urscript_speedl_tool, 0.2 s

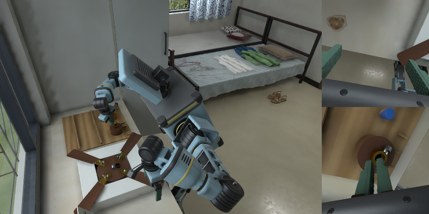R -329 978 1211, 16 94 30, 43 -34 84, 7. L -31 784 566, 0 100 0, -40 0 92, 110. Base. Camera 1089, 0 58 82, 100 0 0

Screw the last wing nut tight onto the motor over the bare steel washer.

speedl(in_tool([0.048, 0.024, 0.031, -0.73, -0.38, 0.85]), a=5) # right
rq_move(230) # right
speedl(in_tool([0.000, 0.000, 0.000, 0.00, 0.00, 0.00]), a=5) # left
rq_move(0) # left
set_base([0.000, 0.000, 0.00])
